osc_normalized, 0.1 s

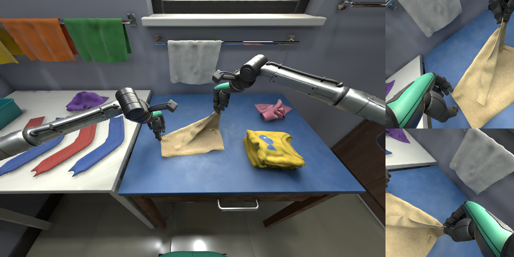R 645 -105 862, -11 8 -99, 93 35 -7, 0, tips 15 40 125, 22 49 125, 5 48 126, -13 47 122, -27 49 109. L 556 128 810, -11 -8 -99, -99 0 11, 33, tips 15 -23 124, 21 -71 126, 4 -71 126, -13 -72 122, -28 -73 110. Base. Head 0 33. Camera 182 0 1219, 70 0 -71, 0 -100 0

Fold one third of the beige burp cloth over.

[0.007, 0.000, -0.001, -0.003, 0.004, 0.000, 1.00, 0.000, 0.000, 0.000, 0.000, 0.000, 0.000, 0.000, 0.000, 0.000, 0.000, 0.000, 0.000, 0.000, 0.000, 0.000, 0.000, 0.000, 0.000, 0.000, 0.000, 0.000, 0.31, 0.000, 0.000, 0.000, 0.000, 0.000, 0.000, 0.000, 0.000, 0.000, 0.000, 0.000, 0.000, 0.000, 0.000, 0.000, 0.000, 0.000, 0.000, 0.000, 0.000]
